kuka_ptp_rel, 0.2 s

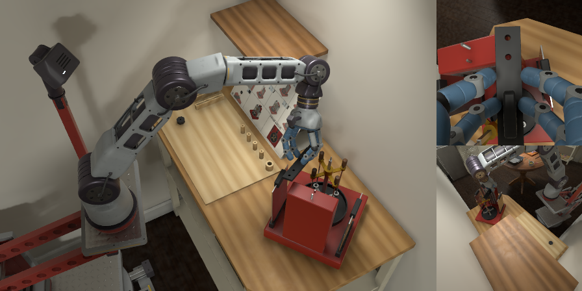R joints 0 35 67 -28 91 -126, 888 -116 361, -21 -47 -86, -66 72 -24, 25, tips 18 -21 147, 18 20 146, -18 17 146, -18 -17 146. Torso joints 391. Base. Camera 535 -900 1421, 9 64 -77, 98 -20 -5

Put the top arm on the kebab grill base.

PTP_REL {A1 3.42, A2 2.11, A3 -6.40, A4 4.44, A5 3.10, A6 -10.23}
GRIP(24.8)
